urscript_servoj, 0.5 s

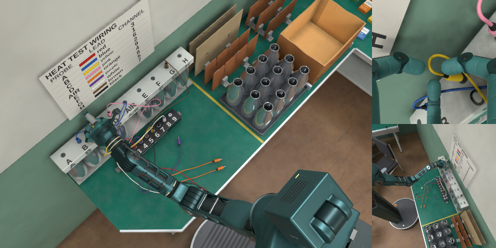R joints -3 34 78 -61 -16 -123, 788 -26 279, 87 -18 -45, -44 9 -89, 24, tips 0 -21 136, 17 10 138, -17 10 137. Torso joints 649. Base. Camera 204 224 1505, 21 -33 -92, -84 -54 1
servoj([-0.0450, 0.5875, 1.3542, -1.0626, -0.2752, -2.1507])
rq_move(214)
set_thumb([0.000, -0.021, 0.136])
set_index([0.017, 0.010, 0.138])
set_middle([-0.017, 0.010, 0.137])
set_torso([0.649])
set_base([0.000, 0.000, 0.0000])

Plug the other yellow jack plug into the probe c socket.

rq_move(229)
set_index([0.010, 0.006, 0.136])
set_middle([-0.012, 0.006, 0.135])
set_base([0.000, 0.000, 0.0002])
